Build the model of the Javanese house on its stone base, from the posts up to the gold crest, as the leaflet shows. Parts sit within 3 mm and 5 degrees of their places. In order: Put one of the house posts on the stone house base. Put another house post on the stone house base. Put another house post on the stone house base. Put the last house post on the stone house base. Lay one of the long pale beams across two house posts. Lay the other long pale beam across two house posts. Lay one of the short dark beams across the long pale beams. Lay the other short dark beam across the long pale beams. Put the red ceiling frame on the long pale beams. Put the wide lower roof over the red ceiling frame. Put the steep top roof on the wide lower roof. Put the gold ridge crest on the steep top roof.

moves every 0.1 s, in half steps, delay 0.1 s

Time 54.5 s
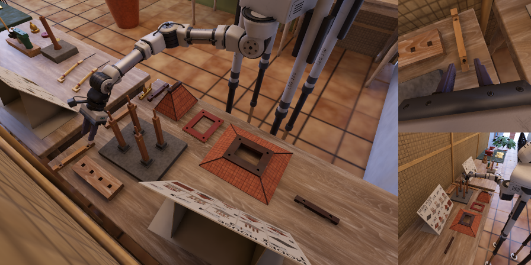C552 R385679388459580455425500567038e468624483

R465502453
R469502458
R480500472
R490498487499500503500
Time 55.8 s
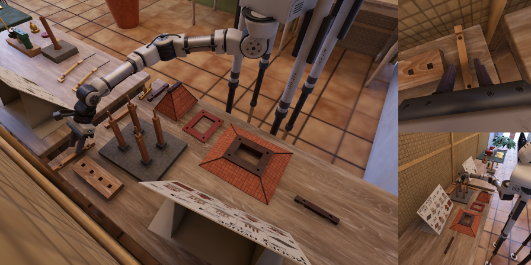C552 R374685376460579453425500566038e464628464

R488522486
R492516491
hold
R497502499
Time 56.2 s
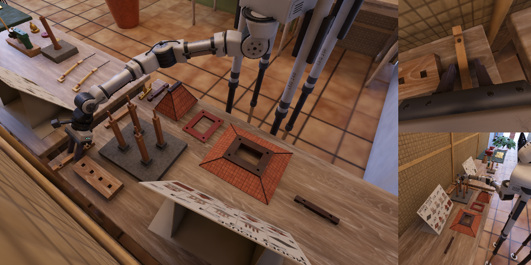C552 R372690373460579453425501566038e464631457

R498500501500500500462
hold
hold
hold
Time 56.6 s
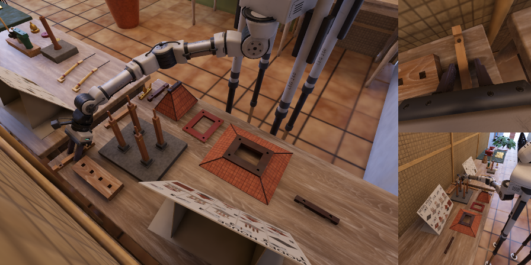C552 R371691373460579453425501566038e464631457

hold
hold
hold
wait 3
R500486500
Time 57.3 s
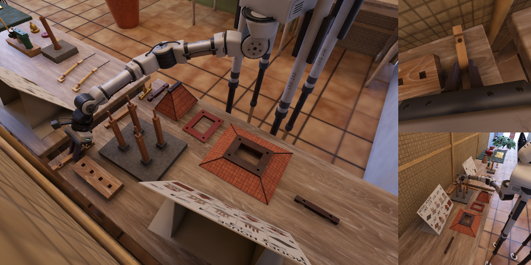C552 R371691373460579453425501566017e464631457

R500470500
R505448502500504500500
R512430500500508500500
R521412500500514500500
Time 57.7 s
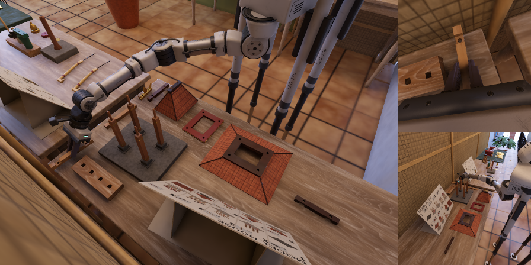C552 R372684373459579454426501567017e463628459

R531402499502520499500
R537400500502526499500
R539400501500528500500
R539400501500528500500
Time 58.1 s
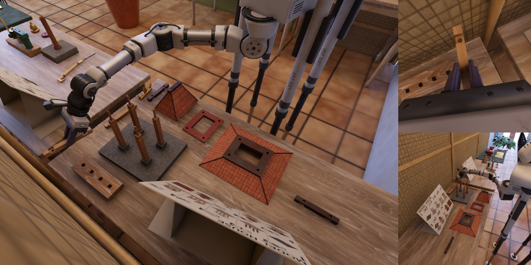C552 R378664372453579461436500577017e463614465

R539398501500528500500
R540398498500528500500
R540400498502528499500
R543400499502530499500
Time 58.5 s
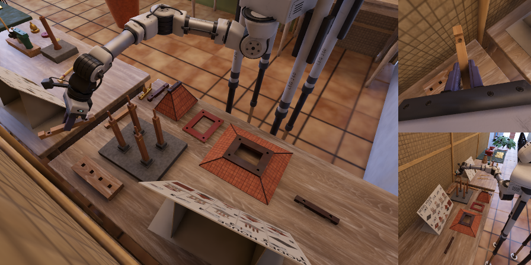C552 R387642373445578471454500589017e464599468

R546402500500532500500
R551414501500534500500
R556428501502536499500e510460474
R557448500502538499500e503484469
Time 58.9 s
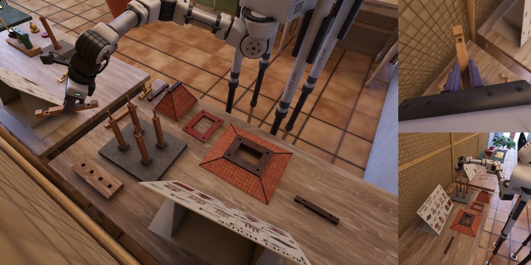C552 R397621373440578485476500597017e468584464

R555466499500538500500
R556486501500538500500
R558500502502538499500
R560514501502538499500
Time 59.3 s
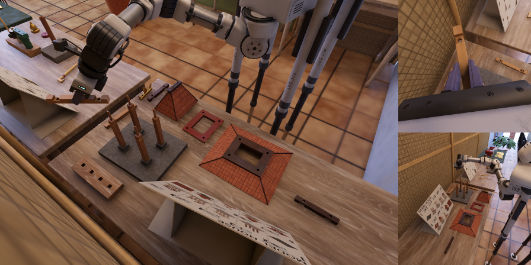C552 R410613373438578502504501600017e469579458

R559526499502538499500
R558532502500538500500
R558534502500538500500
R556538501499536498500e503500460
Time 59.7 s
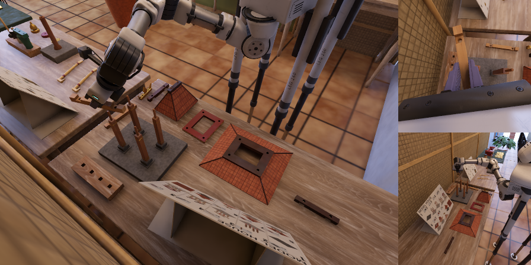C552 R423617373441578520533501595017e469578450

R548540500502532499500e502504467
R532534500502520499500e499508478
R518526499499510498500
R507516501
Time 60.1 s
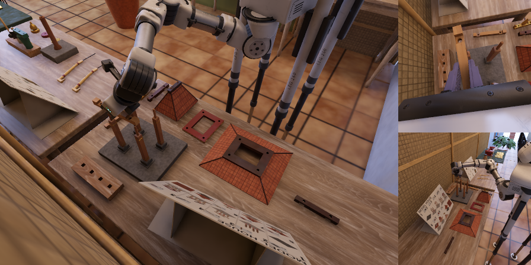C552 R432625373447578532552500586017e469579443

R503508501
R500504500500500500500
hold
hold
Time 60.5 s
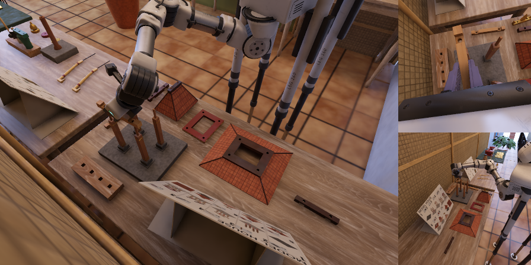C552 R434628373448579533554500584017e469580443

hold
R502500499
R503504498
R503506498
R503506496
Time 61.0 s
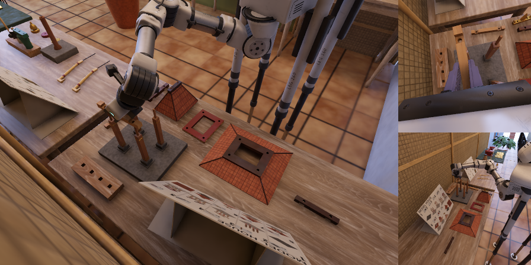C552 R434629372448579533554500584017e469580443

R503508496500502500500
R502510499
R500510500
R500510500
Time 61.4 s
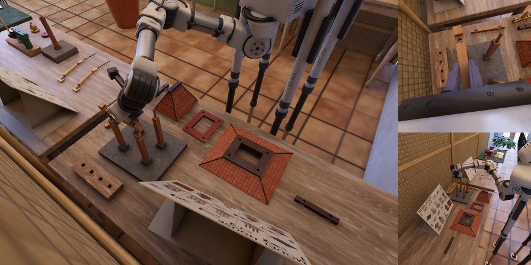C552 R435630372449579534555500583017e469581442

R500510500
R500512500
R500512500
R500510500
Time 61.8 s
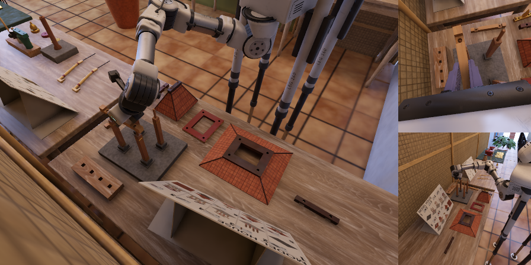C552 R435633372449579534555500583017e468582442

R500510500
R501512502
R500512500
R500510500
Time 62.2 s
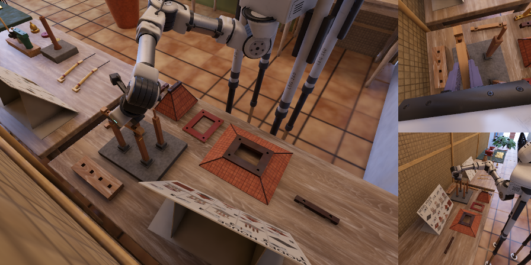C552 R435635372449579534555500583017e468584442

R502510499
R500510500
R500510500
R500510500
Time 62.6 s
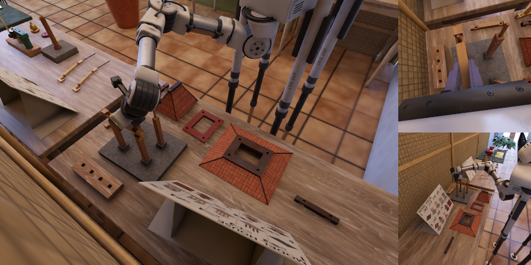C552 R435638372449579534555500583017e467585442

R500510500
R500512500
R500512500
R500510500
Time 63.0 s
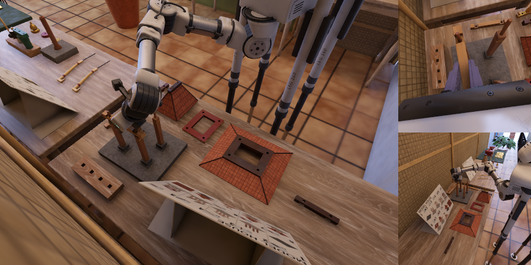C552 R435640372448579534555500583017e467586442

R500508500
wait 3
R500500500500500500519
hold
hold
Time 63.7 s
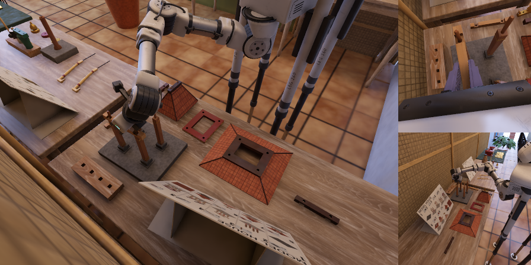C552 R435641372449579534555500583017e467587442

hold
hold
hold
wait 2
R505494497
